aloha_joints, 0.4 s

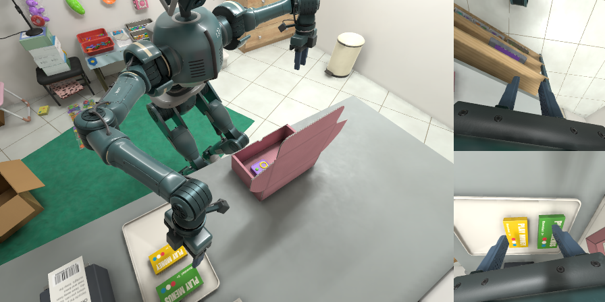R joints 107 55 -109 65 -94 93 -79, 531 -505 73, -3 -27 -96, 100 -5 -1, 78. L joints 105 67 -80 123 -78 103 -122, 372 268 151, 13 0 -99, 0 100 0, 35. Torso joints 249. Base. Camera 713 -537 661, -42 44 -79, 74 67 -2
[1.838, 1.164, -1.391, 2.148, -1.354, 1.790, -2.129, 0.32, 1.859, 0.961, -1.898, 1.131, -1.648, 1.626, -1.384, 0.71, 0.249, 0.000, 0.000, 0.000]

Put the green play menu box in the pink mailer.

[1.838, 1.165, -1.390, 2.148, -1.353, 1.790, -2.129, 0.32, 1.751, 0.749, -1.888, 0.607, -1.620, 1.599, -1.484, 0.71, 0.249, 0.000, 0.000, 0.000]
